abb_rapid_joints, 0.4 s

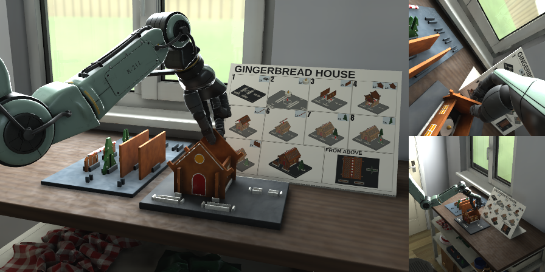R joints 25 22 98 -3 -82 -29, 643 -278 117, -7 -34 -94, 100 -6 -6, 5, tips 20 44 148, 31 68 150, 9 69 149, -13 52 68. Torso joints 716. Base. Camera -195 -501 351, 93 27 -26, 28 -96 2
MoveAbsJ [24.9,22.2,98.0,-2.9,-81.8,-29.2], vmax, fine, tool0;
g_MoveTo 5.3;
Set_thumb [19.6,44.2,148.5];
Set_index [31.4,68.0,150.3];
Set_middle [8.7,69.3,149.3];
Set_ring [-13.5,51.6,67.8];
Set_torso [715.5];
Set_base [0.0,0.0,0.0];

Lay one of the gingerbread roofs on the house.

g_MoveTo 16.8;
Set_thumb [19.6,38.7,148.6];
Set_index [31.3,73.5,150.3];
Set_middle [8.7,74.3,149.4];
Set_ring [-13.5,50.2,75.4];
Set_base [0.2,0.0,0.0];
